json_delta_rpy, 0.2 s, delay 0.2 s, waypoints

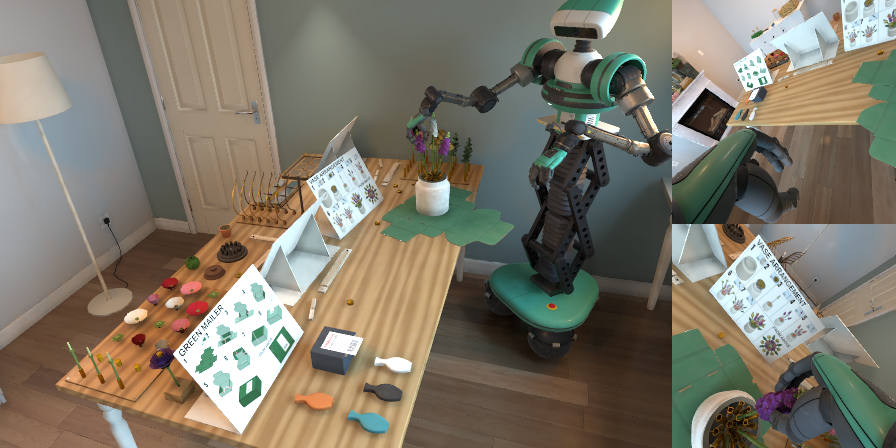R 607 -238 346, -24 3 -97, 72 -66 -19, 23, tips 14 27 125, 23 64 125, 6 66 125, -10 43 56, -22 42 51. L 419 319 325, 0 0 -100, -100 0 0, 28, tips 15 -25 124, 24 -68 126, 6 -69 125, -10 -40 66, -21 -39 60. Base. Camera 1609 1595 1152, -26 -83 -50, -93 35 -9

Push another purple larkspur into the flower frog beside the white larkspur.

{"right": {"position": {"x": -0.1, "y": 0.6, "z": -1.9}, "rotation": {"roll": 0.3, "pitch": -0.4, "yaw": 0.7}, "grip": 0.08, "thumb": {"thumb_x": 2.0, "thumb_y": 19.2, "thumb_z": -6.1}, "index": {"index_x": -1.2, "index_y": -5.8, "index_z": -1.8}, "middle": {"middle_x": -1.0, "middle_y": -12.1, "middle_z": -5.1}, "ring": {"ring_x": -0.1, "ring_y": -0.2, "ring_z": 0.5}, "little": {"little_x": 0.8, "little_y": -0.8, "little_z": 1.0}}, "left": {"position": {"x": 0.1, "y": -0.3, "z": 0.3}, "rotation": {"roll": 0.0, "pitch": 0.0, "yaw": -0.1}, "thumb": {"thumb_x": 0.2, "thumb_y": -0.1, "thumb_z": 0.0}, "index": {"index_x": 0.0, "index_y": 0.1, "index_z": 0.0}, "middle": {"middle_x": 0.9, "middle_y": 0.8, "middle_z": -0.1}, "ring": {"ring_x": -0.1, "ring_y": -0.9, "ring_z": 0.0}, "little": {"little_x": 0.3, "little_y": 0.1, "little_z": 0.1}}, "base": {"forward": -0.1, "left": -0.2, "turn_left": 0.0}}
